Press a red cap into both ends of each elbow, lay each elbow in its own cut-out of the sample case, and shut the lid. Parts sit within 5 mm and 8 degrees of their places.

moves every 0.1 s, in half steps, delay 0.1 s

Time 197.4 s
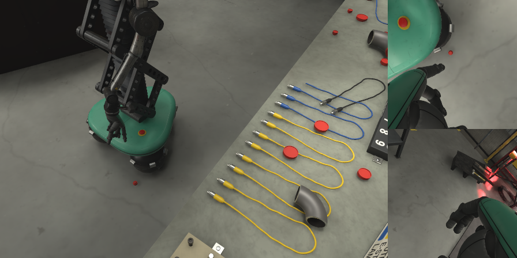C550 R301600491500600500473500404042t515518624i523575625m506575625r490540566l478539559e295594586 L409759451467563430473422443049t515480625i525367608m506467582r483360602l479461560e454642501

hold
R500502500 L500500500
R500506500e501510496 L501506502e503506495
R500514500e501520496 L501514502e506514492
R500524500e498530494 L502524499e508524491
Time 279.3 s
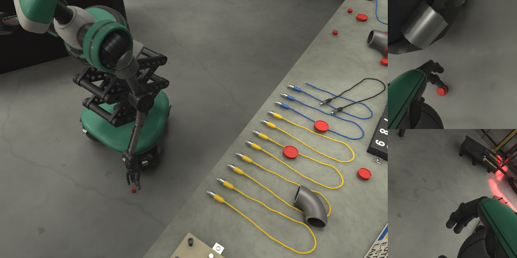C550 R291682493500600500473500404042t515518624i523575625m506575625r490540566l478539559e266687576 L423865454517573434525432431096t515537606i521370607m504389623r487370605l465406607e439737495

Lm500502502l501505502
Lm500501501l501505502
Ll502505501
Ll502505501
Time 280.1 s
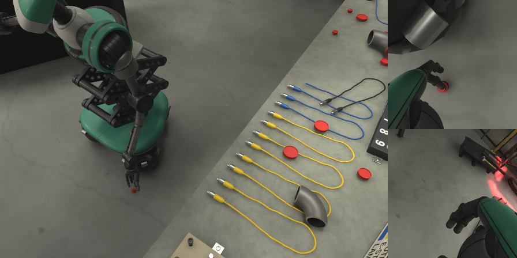C550 R289682490500600500473500404042t515518624i523575625m506575625r490540566l478539559e264687571 L421864450516573434525432431096t515537606i521370607m504391625r487370605l469419611e437737490

Ll501501500 B517504500
Ll501501500
hold
Ll500501500
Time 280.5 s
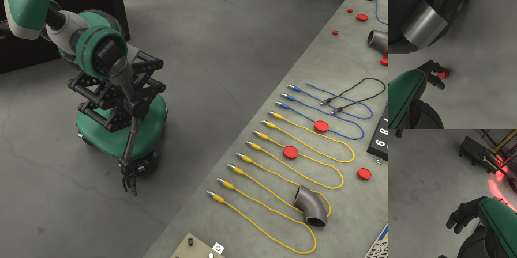C550 R286683484500600500473500404042t515518624i523575625m506575625r490540566l478539559e262687567 L419865445517573434525432431096t515537606i521370607m504391625r487370605l470420611e435737486

Ll500501500
Ll500501500
Ll500501500
hold
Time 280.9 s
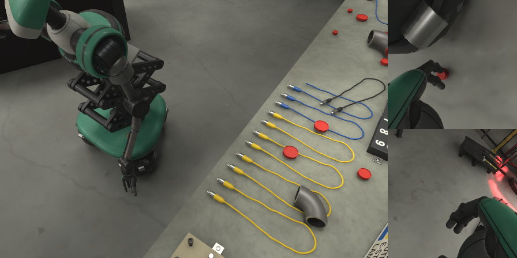C550 R286682484500600500473500404042t515518624i523575625m506575625r490540566l478539559e262687567 L419865445517573434525432431096t515537606i521370607m504391625r487370605l470422611e435737486

Ll500501500
hold
hold
L498500501500504500500l501501500
L496500501497510499500
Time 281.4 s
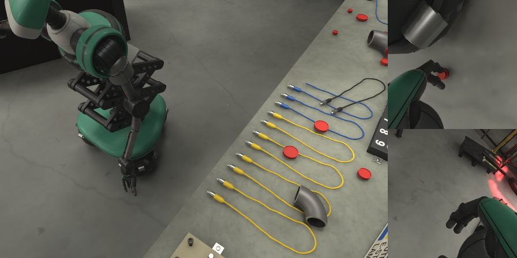C550 R286682485500600500473500404042t515518624i523575625m506575625r490540566l478539559e262687567 L419865445516573434525432431096t515537606i521370607m504391625r487370605l470423611e435737486

L494502500497518497500
L490504501497526497500
L489502499495528497500
L487502500495528497500
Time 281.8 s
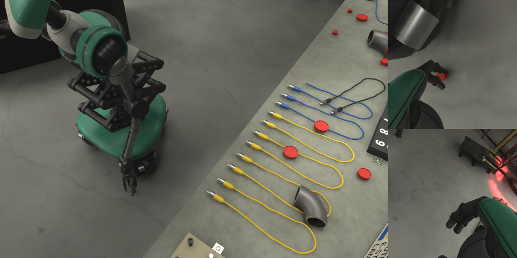C550 R286682485500600500473500404042t515518624i523575625m506575625r490540566l478539559e262687567 L417865445506571430512429430096t515537606i521370607m504391625r487370605l471423611e435737486

L488504502494530496500
L487504500494530496500
L488504502495528497500
L489502499495528497500
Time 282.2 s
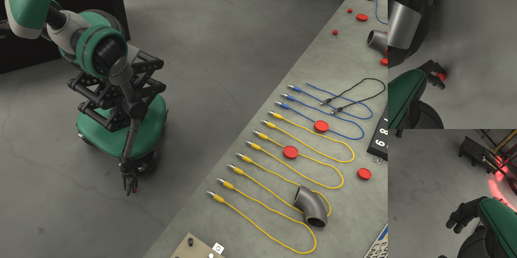C550 R286682485500600500473500404042t515518624i523575625m506575625r490540566l478539559e262687567 L413866445492568427495426432096t515537606i521370607m504391625r487370605l471423611e433737485

L490502501495528497500
L489502499495528497500
L487504500495528497500
L489504499496528495500
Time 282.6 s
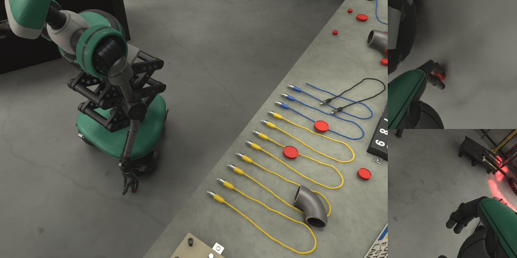C550 R287682485500600500473500404042t515518624i523575625m506575625r490540566l478539559e262687567 L411866445480565427481424437096t515537606i521370607m504391625r487370605l471423611e433738484

L492502501497522497500
L496500499497514499500
hold
hold
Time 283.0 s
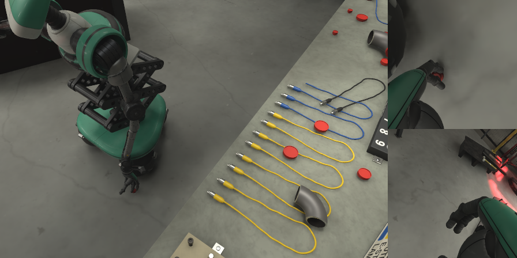C550 R287682485500600500473500404042t515518624i523575625m506575625r490540566l478539559e262687567 L409867445471564429471423442096t515537606i521370607m504391625r487370605l471423611e431738483

L500500500500500500500
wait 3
L499498498e508498485
Le511498475
Le508498472
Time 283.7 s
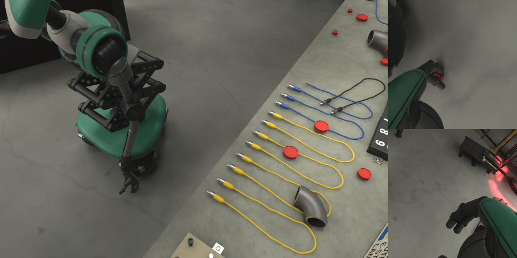C550 R286682485500600500473500404042t515518624i523575625m506575625r490540566l478539559e262687567 L408867445471564429471423443096t515537606i521370607m504391625r487370605l471423611e432737481

L502500499e506498473
Le506498473
Le502498474
L499500498e499498473
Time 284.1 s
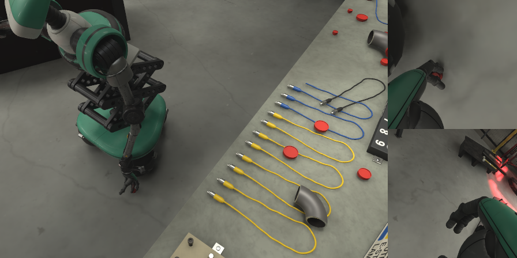C550 R286682485500600500473500404042t515518624i523575625m506575625r490540566l478539559e262687567 L409867445471564429471424442096t515537606i521370607m504391625r487370605l471423611e433737475

L501498496498500501500e497498472
Le495498472
Le493498473
L499500498e491498473
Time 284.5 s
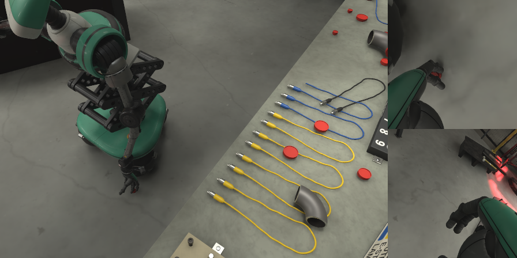C550 R287682485500600500473500404042t515518624i523575625m506575625r490540566l478539559e262687567 L409867445470564429471423443096t515537606i521370607m504391625r487370605l471423611e432736469

Le489498474
L497500499e487498475
Le486496477
Le484496478
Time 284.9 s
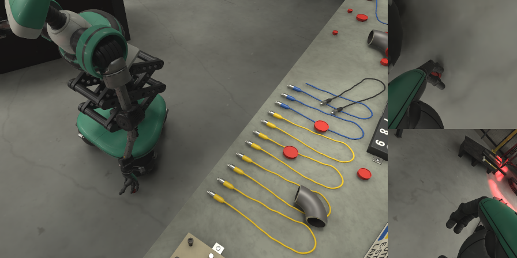C550 R286682485500600500473500404042t515518624i523575625m506575625r490540566l478539559e262687567 L409867445471564429471423443096t515537606i521370607m504391625r487370605l471423611e430736464

L499498498e482496478
Le479496482
L497500499e478498484
Le485500492
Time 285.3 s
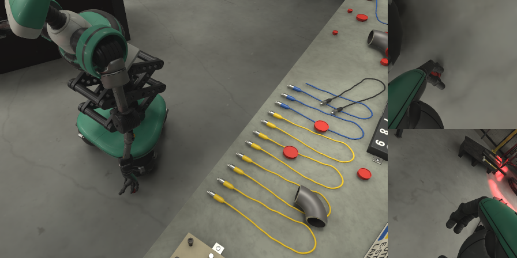C550 R287682485500600500473500404042t515518624i523575625m506575625r490540566l478539559e262687567 L409867445471564429471424442096t515537606i521370607m504391625r487370605l471423611e427735461

L498502501
L501504502
L501508502
L499508503
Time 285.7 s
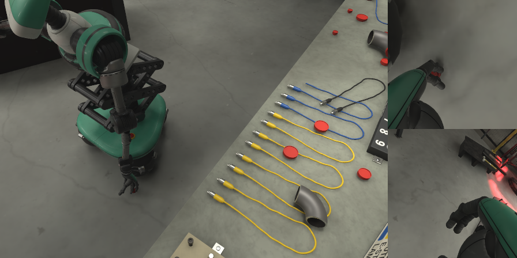C550 R287682485500600500473500404042t515518624i523575625m506575625r490540566l478539559e262687567 L409868445471565429471424442096t515537606i521370607m504391625r487370605l471423611e425735461

L499506503
L501506502
L500506500
L500508500
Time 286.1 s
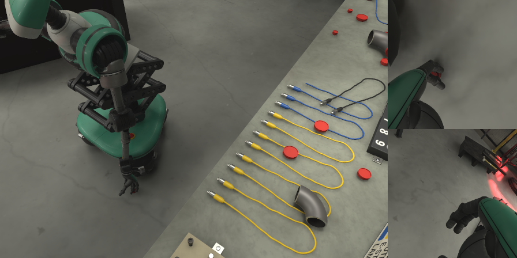C550 R287682485500600500473500404042t515518624i523575625m506575625r490540566l478539559e262687567 L409869446471565430471424442096t515537606i521370607m504391625r488370605l471423611e422736464

L499508498
L499506496
Lm500497500
L498500494m499495499
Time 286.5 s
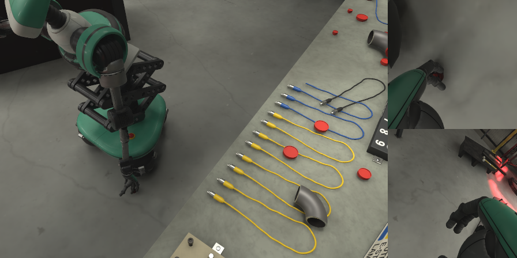C550 R286682485500600500473500404042t515518624i523575625m506575625r490540566l478539559e262687567 L409871446471567432471426439096t515537606i522370607m504394626r489377607l471423611e419737468

hold
Lr499495499
hold
hold
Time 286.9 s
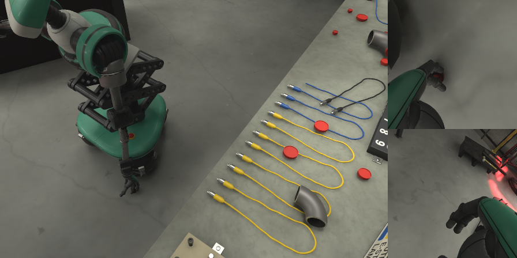C550 R286682485500600500473500404042t515518624i523575625m506575625r490540566l478539559e262687567 L409871446471569433471427438096t515537606i521370607m504396626r489378608l471423611e419737468

Lm498493499
L496494493
L496490493r499497499
L496486495r500497499
L496486495m499493498
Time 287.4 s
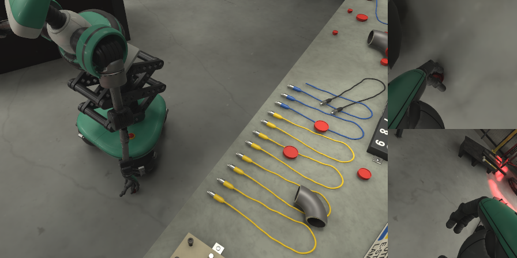C550 R286682485500600500473500404042t515518624i523575625m506575625r490540566l478539559e262687567 L409871446471568433471427439096t515537606i521370607m503394626r489377608l471423611e421737466

L497486497m501496499
L500490500m501500500
L501494502m501502500
L501496502m501503500
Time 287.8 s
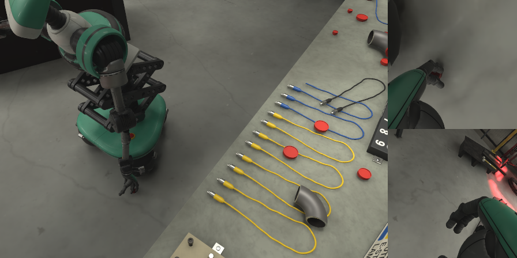C550 R286682485500600500473500404042t515518624i523575625m506575625r490540566l478539559e262687567 L409868445471565430471424442096t515537606i521370607m503387624r489376607l471423611e424736462

hold
hold
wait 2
L501498502
L501494504
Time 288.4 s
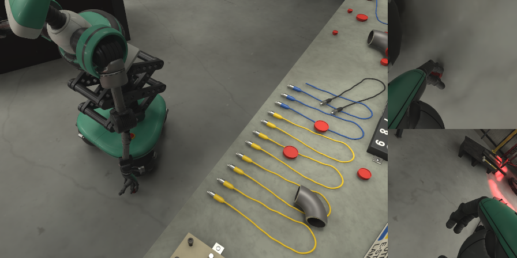C550 R287682485500600500473500404042t515518624i523575625m506575625r490540566l478539559e262687567 L409868445471565429471424442096t515537606i521370607m504390625r489376607l471423611e424735462

L503490503
L504488505
L501488504
L501492504
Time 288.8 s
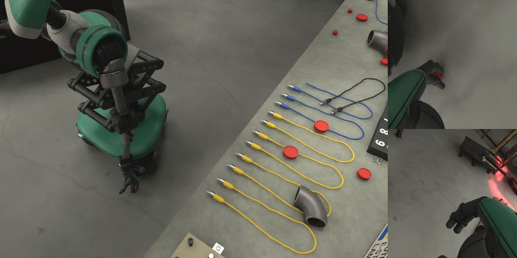C550 R287682485500600500473500404042t515518624i523575625m506575625r490540566l478539559e262687567 L409866447471565430471424442096t515537606i521370607m504390625r489376607l471423611e427734458

L501496502
hold
hold
hold
Lm500482487r498494498l498463485
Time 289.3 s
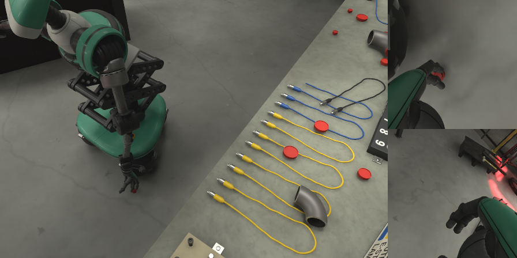C550 R286682485500600500473500404042t515518624i523575625m506575625r490540566l478539559e262687567 L409865447471565429471424442096t515537606i521370607m504390625r489376607l471423611e428733458

Lm500476483l498452473
Lm500483486r499495498l497464478
Ll501485486
Ll501494493
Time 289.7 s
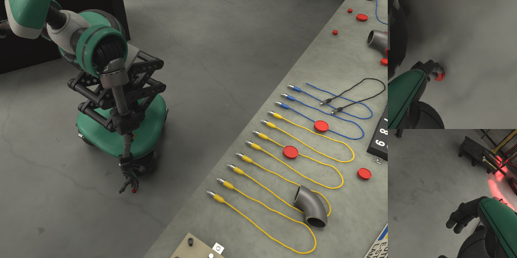C550 R286682485500600500473500404042t515518624i523575625m506575625r490540566l478539559e262687567 L409865447471565429471424442096t515537606i521370607m504369609r487370605l468379589e428733458

hold
Ll500498497
hold
hold
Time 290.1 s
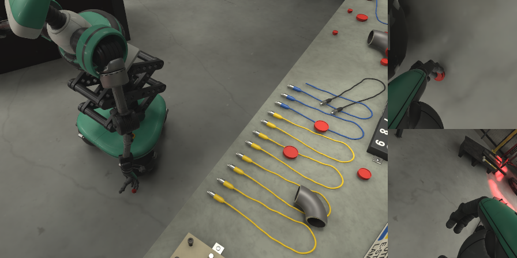C550 R286682485500600500473500404042t515518624i523575625m506575625r490540566l478539559e262687567 L409865447471565429471424442096t515537606i521370607m504369608r488369605l470376584e428733458

Lm500502503l497503504
Ll497504505
hold
Lm500502503l498505505
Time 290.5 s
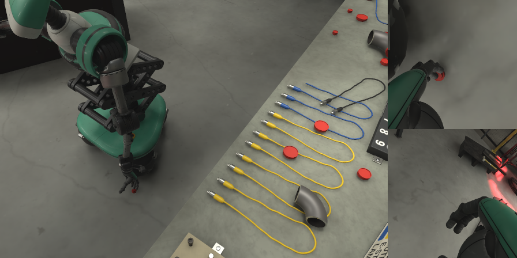C550 R286682485500600500473500404042t515518624i523575625m506575625r490540566l478539559e262687567 L409865447471565429471424442096t515537606i521370607m504371611r488369605l467380590e428734458

Ll498505505
Lm500502503l498505504
Lm500503503l498505504
Lm500504503l498505504
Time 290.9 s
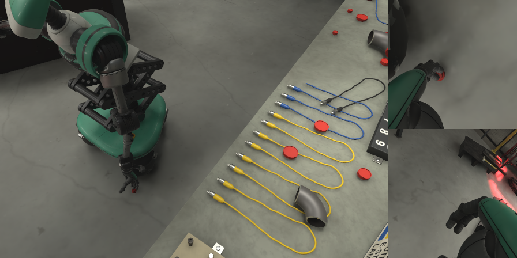C550 R286682485500600500473500404042t515518624i523575625m506575625r490540566l478539559e262687567 L409865447471565429471424442096t515537606i521370607m504373614r488369605l465386595e428734458

Lm500505503l498505504
Lm500505503l498506504
Lm500505502l498506504
Lm500505502l500505503
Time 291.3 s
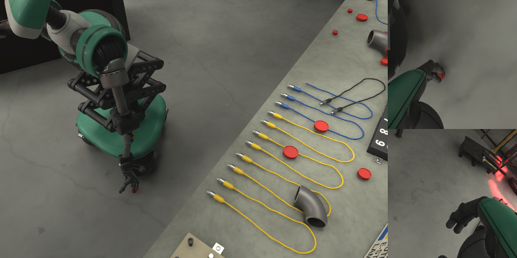C550 R286682485500600500473500404042t515518624i523575625m506575625r490540566l478539559e262687567 L409865447471565429471424442096t515537606i521370607m504380618r488369605l462394601e428734458

Lm500505502l501505503
Lm500504502l502505503
Lm500504502l502505503
Lm500504502l502505502
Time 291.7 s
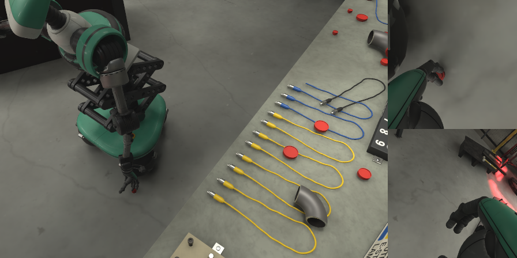C550 R286682485500600500473500404042t515518624i523575625m506575625r490540566l478539559e262687567 L409865447471565429471424442096t515537606i521370607m504385620r488369605l463400605e428734458

Lm500504502l502505502
Lm500504502l501505502
Lm500505502l501505502
Lm500505502l502505502
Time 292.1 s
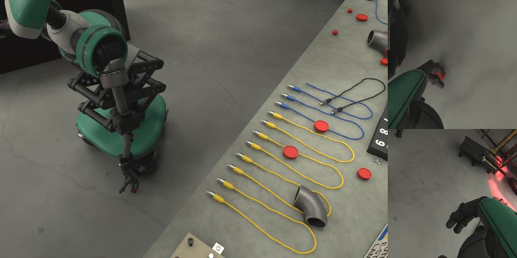C550 R286682485500600500473500404042t515518624i523575625m506575625r490540566l478539559e262687567 L409865447471565429471424442096t515537606i521370607m504390623r488369605l465406607e428734458

Lm500505502l502505502
Lm500505501l502505502
L500500500m500505501l502505501
Ll501504501
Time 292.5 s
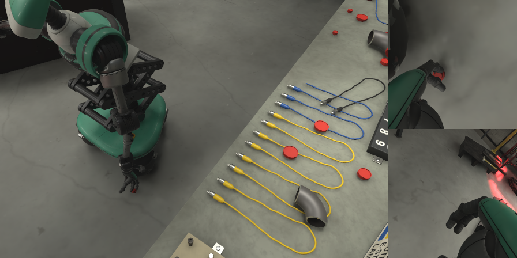C550 R286682485500600500473500404042t515518624i523575625m506575625r490540566l478539559e262687567 L409865447471565429471424442096t515537606i521370607m504397625r488369605l468413610e428734458

hold
Ll501504501
Ll501502500
hold
Ll500501500
Ll501503500
L499500498
L499500496l501502500
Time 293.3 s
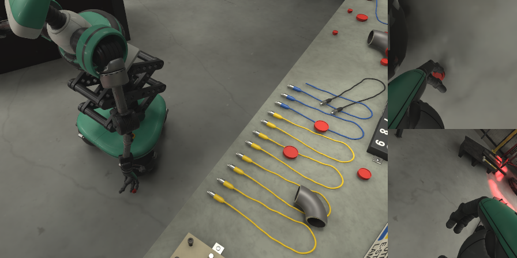C550 R286682485500600500473500404042t515518624i523575625m506575625r490540566l478539559e262687567 L409865447471565429471424442096t515537606i521370607m504399625r488369605l470420611e428734458

L497502492l501503500
L499504492501500497500
L501506497505498496500
L501508504507498496500l500502500
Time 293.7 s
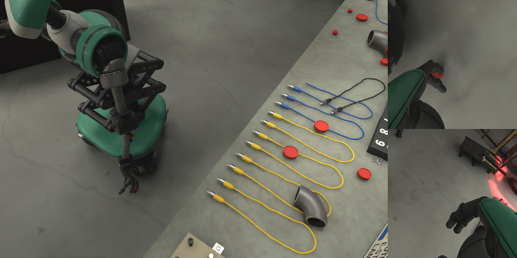C550 R286682485500600500473500404042t515518624i523575625m506575625r490540566l478539559e262687567 L409866446472566430470425441096t515537606i521370607m504399625r488369605l471423611e426734458

L502510506507498496500
L500510506505498496500
L499508504505500496500l501501500
L501504504504500499500
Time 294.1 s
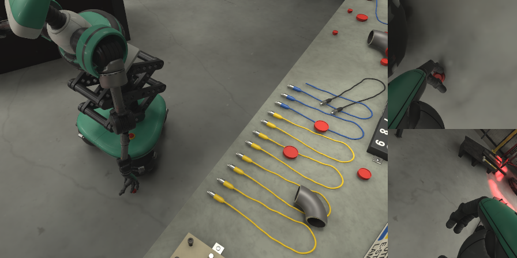C550 R286682485500600500473500404042t515518624i523575625m506575625r490540566l478539559e262687567 L409869447475570433468429438096t515537606i521370607m504399625r488369605l471425611e423735460

hold
Ll500501500
L500500500
hold
hold
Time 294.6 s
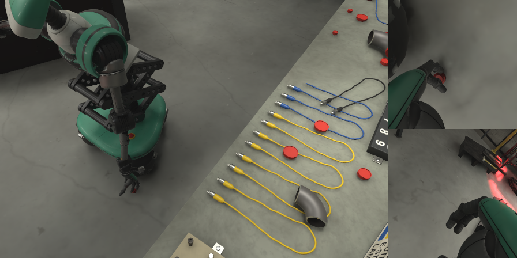C550 R286682485500600500473500404042t515518624i523575625m506575625r490540566l478539559e262687567 L409869447475570433469429437096t515537606i521370607m504399625r488369605l471426611e423735460

hold
hold
L502500499
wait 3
L501500502
L501502502
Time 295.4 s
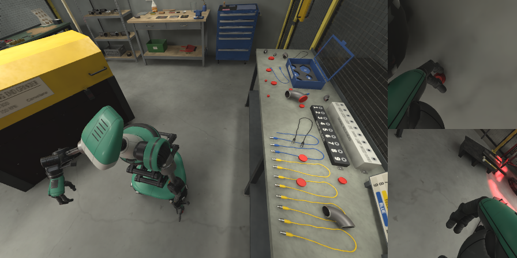C549 R318709321500600500512500401042t515518624i523575625m506575625r490540566l478539559e264714388 L446895333502570429495429430096t515537606i521370607m504399625r488369605l471426611e454762350

L500504500
L500504500
L500506500
L498506502
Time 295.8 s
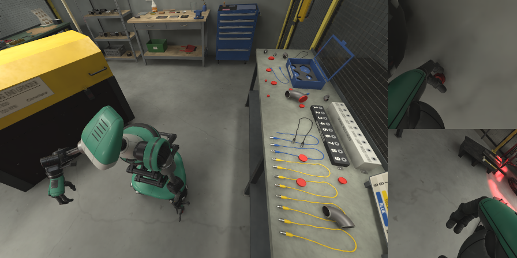C549 R318709321500600500512500401042t515518624i523575625m506575625r490540566l478539559e264714388 L446896333502570429495429430096t515537606i521370607m504399625r488369605l471426611e452762351

L500506500
L500504500
L498504500
L502504500
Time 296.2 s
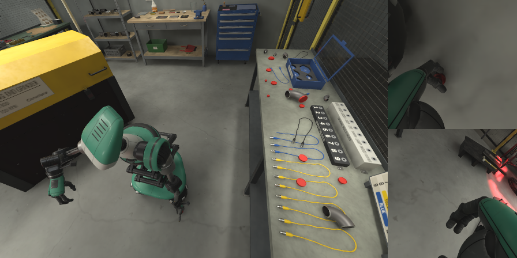C549 R318709321500600500512500401042t515518624i523575625m506575625r490540566l478539559e264714388 L446898333502570429495429430096t515537606i521370607m504399625r488369605l471426611e449763354

L500504500
L500502500
hold
Lm499497500
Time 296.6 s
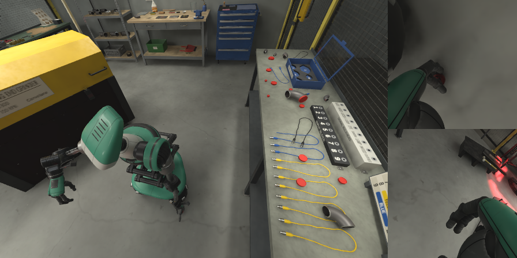C549 R318709321500600500512500401042t515518624i523575625m506575625r490540566l478539559e264714388 L446898333502570429495429430096t515537606i521370607m504400625r488369605l471426611e446764356

Lm499496500
Lm499495500
Lm500493499
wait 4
Lm501493499
hold
hold
Lm500493499
hold
Lm499493499
hold
Lm498493499
hold
Lm499493499
Lm500493499
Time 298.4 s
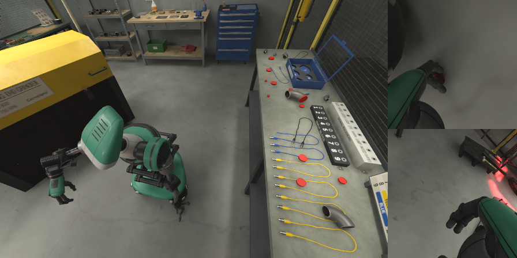C549 R318709321500600500512500401042t515518624i523575625m506575625r490540566l478539559e264714388 L446898333502571429495429429096t515537606i521370607m503399626r488369605l471426611e446764356

L498502500m501493499
Le494502502
Lm501493499
L500500498
